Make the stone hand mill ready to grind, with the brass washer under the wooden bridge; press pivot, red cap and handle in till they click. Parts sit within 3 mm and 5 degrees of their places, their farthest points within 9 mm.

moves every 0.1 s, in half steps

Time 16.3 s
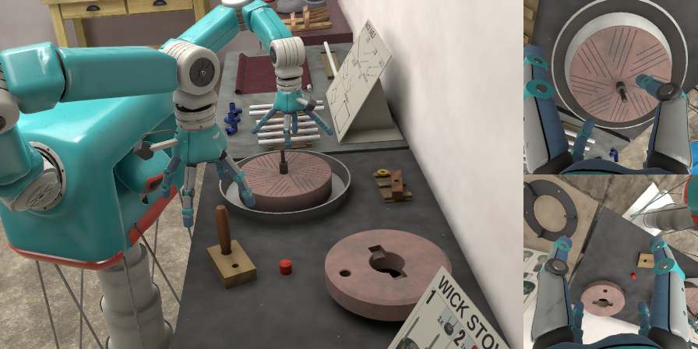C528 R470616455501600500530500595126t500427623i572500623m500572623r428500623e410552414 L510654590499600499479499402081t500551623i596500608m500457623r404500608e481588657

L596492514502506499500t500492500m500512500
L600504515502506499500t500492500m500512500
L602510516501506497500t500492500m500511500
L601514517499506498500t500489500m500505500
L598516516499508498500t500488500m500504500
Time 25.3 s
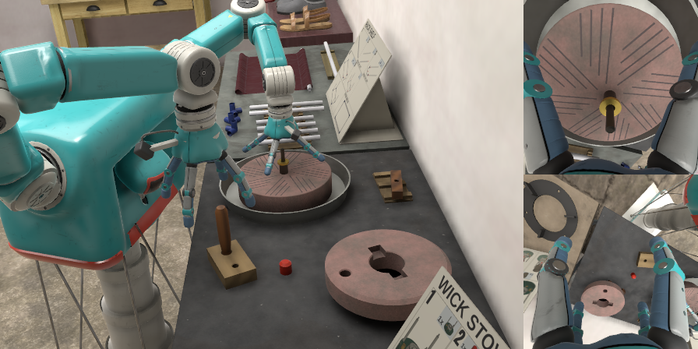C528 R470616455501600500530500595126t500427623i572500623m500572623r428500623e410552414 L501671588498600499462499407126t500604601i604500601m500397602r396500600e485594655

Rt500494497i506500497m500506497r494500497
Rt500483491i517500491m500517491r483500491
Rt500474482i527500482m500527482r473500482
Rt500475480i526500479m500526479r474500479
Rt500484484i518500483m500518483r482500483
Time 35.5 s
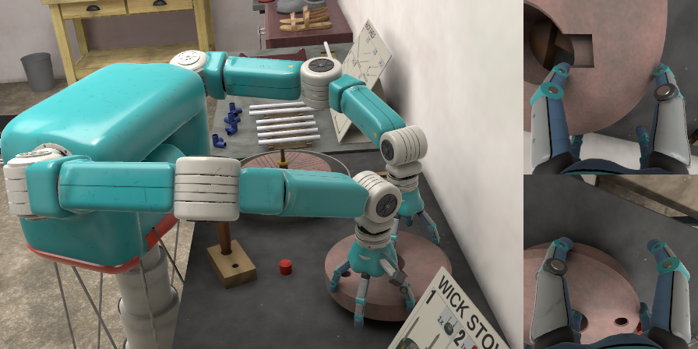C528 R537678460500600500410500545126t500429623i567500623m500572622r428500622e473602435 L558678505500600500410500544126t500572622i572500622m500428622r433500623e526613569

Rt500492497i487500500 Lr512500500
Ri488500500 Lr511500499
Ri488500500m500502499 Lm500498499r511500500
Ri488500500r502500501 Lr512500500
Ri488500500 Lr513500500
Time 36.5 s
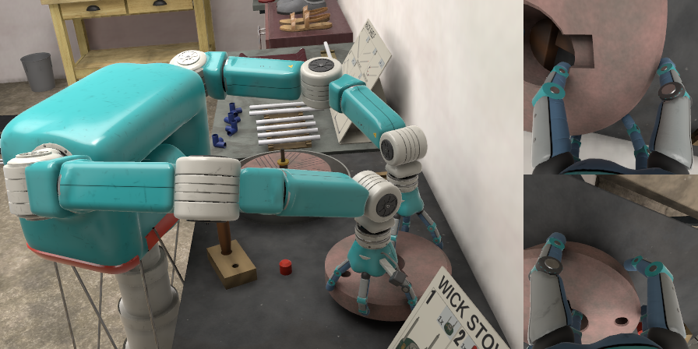C528 R537678460500600500411500545126t500421620i531500623m500579620r428500622e473601435 L558678505500600500410500544126t500580620i572500622m500422620r469500623e526613569

Ri488500500 Lr512500500
Ri488500500 Lr512500500
Rt500514505i494500497m500489504r511500503 Lt500486506i488500504m500508504r506500498
Rt500526507i482500490m500471508r530500505 Lt500474508i469500506m500526508r518500490
Rt500536506i471500480m500455506r547500503 Lt500464506i452500502m500544506r530500479
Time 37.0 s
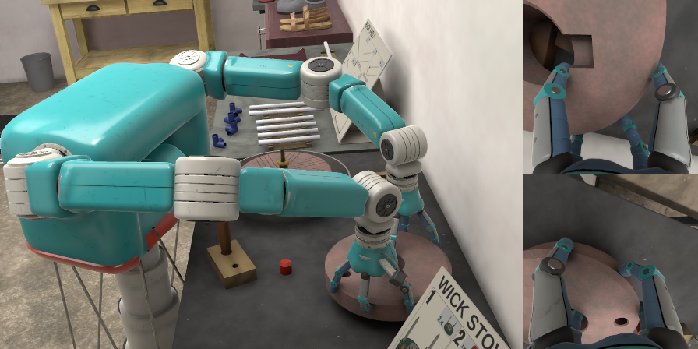C528 R537678460500600500411500545126t500431623i522500622m500570623r429500623e473601435 L558678505500600500410500544126t500571623i571500623m500429623r478500622e526613569

Rt500534504i468500478m500455503r553500500 Lt500466504i446500500m500544504r532500477
Ri470500480r555500500 Lr531500479
Ri471500481m500460502r552500501 Li448500501m500538503r529500480
L495498497
R499496504t500530503m499462502 L495496497r528500481
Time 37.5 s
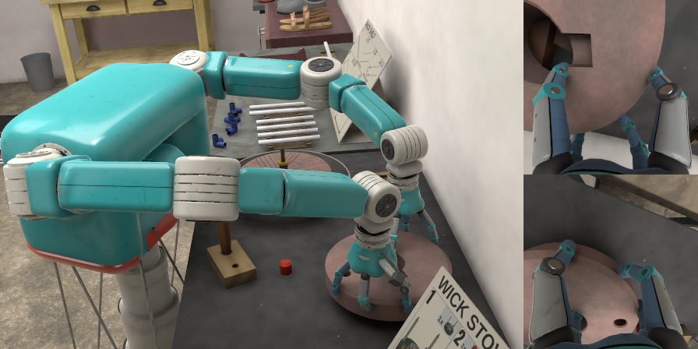C528 R537678460500600499410500545120t500433624i519500621m500566624r428500622e473601435 L558678505500600501410500544122t500568624i572500622m500433624r480500621e526613569

R499488504i473500482m499462502 L495490497
R499478504 L494480496
R501470504m499463502 L496472495i447500501m501536503r528500482
R501460504i473500483m499463502 L495462497
R500442506t500531502i473500481m500458501 L495442497t500472504m501536503
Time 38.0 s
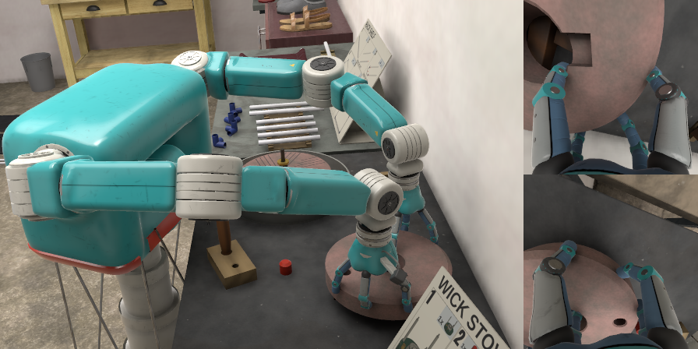C528 R537676459498600499410499544119t500434624i519500621m500566624r428500622e472600435 L558676505500600502410499544119t500567624i572500622m500434624r481500621e526612569

R500426506 L494426496496502499500t500469503i447500501m500540501r527500480
R500412506 L494426496
R500420506e492458503 L492420496
R502436506 L492432496
R500452506 L492450496
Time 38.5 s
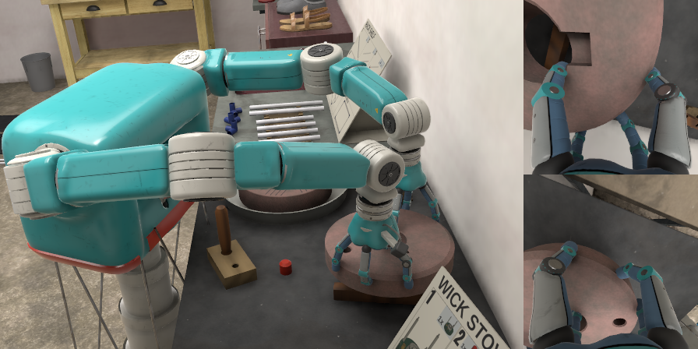C528 R537663459498600498410499545117t500435624i518500621m500565625r427500622e471592435 L559663506501600503410500544116t500565625i573500622m500436625r482500621e526605570

R500466506 L492466494
hold
hold
L490474495i446500502r525500483
hold
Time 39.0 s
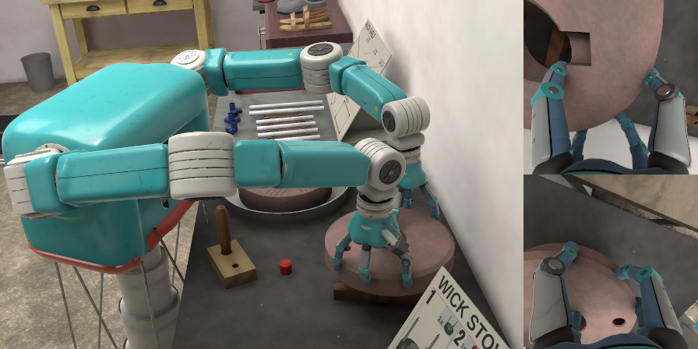C528 R537663459497600498410498544112t500436624i517500620m500561626r426500621e471592435 L559663506502600503410500544112t500564625i574500621m500438625r483500620e526604570

B500500507
B500500520
L491474497 B500500536
R503472514 B500502548
R503474514 L491474499 B500504557
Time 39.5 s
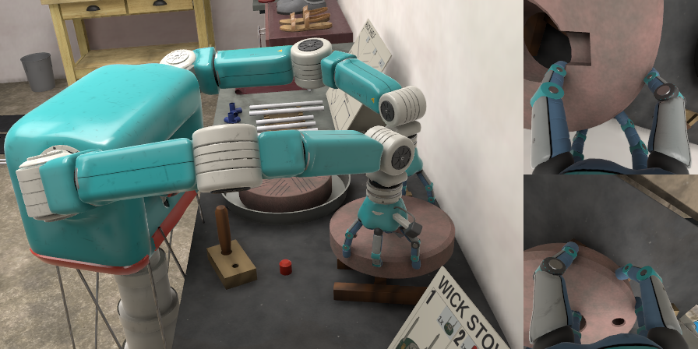C528 R544663473497600498406498533111t500436624i517500620m500561626r426500621e480592440 L560663522502600503406500533112t500564625i574500621m500439625r483500620e521604579

B500506563
R501474510 L492474494 B500509567
R502474512 B500512568
R502474512504500494500 B500515565
B500519559
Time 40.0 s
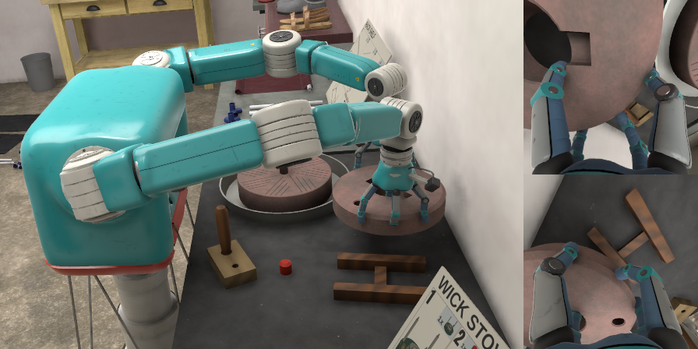C528 R555663506498600498400498507111t500436624i517500620m500560626r426500621e502592457 L558663558501600504400500507112t500564625i574500621m500439625r483500620e505605602

B499522551
B499525539
R494472502 B499527534
B499529522
hold
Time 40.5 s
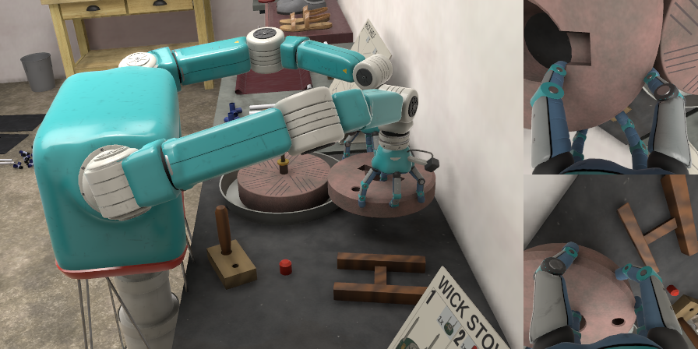C528 R557663519498600497400498496110t500437624i516500620m500560626r425500621e511592467 L554663571500600503400500496112t500564625i574500621m500439625r483500620e495604612

L494472483
hold
hold
R497474509
hold
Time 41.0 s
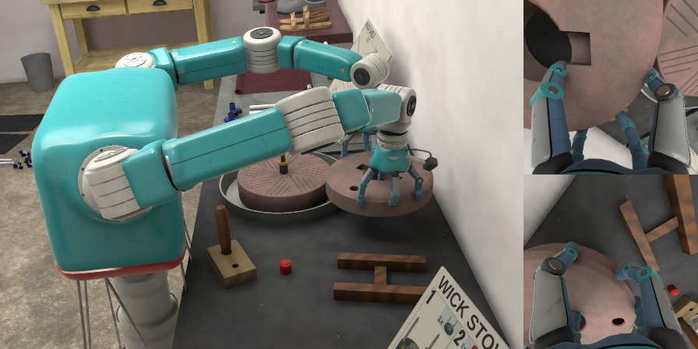C528 R556663521498600498400498494110t500437624i516500620m500560626r425500621e511592467 L553663572500600503400500495111t500564625i574500621m500439625r483500620e493604612

hold
hold
hold
R497462509 L492462490494500500500 B500500500
R494450513505500496500 L487450492494498500500
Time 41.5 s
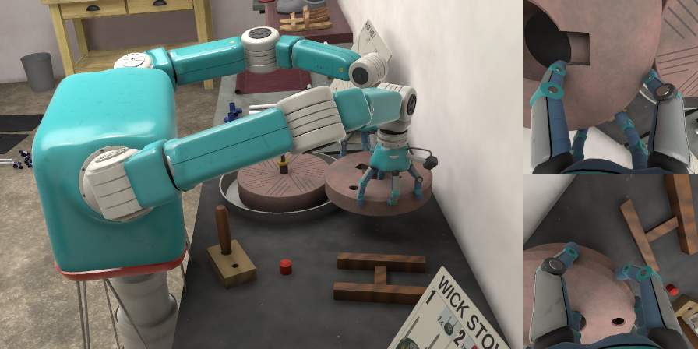C528 R556662523498600498400498492108t500437624i516500620m500559626r425500621e511592468 L551662575499600504400500492108t500562625i575500621m500441626r484500620e491604613

R480436528506496494500 L470436506494498500500
R472432524t500527502i477500484r555500503 L466432501491500499500
R460438532 L454434507491500499500
R441438551505498496500 L433434527491498499500
R429440572505494496500 L417440547491496499500
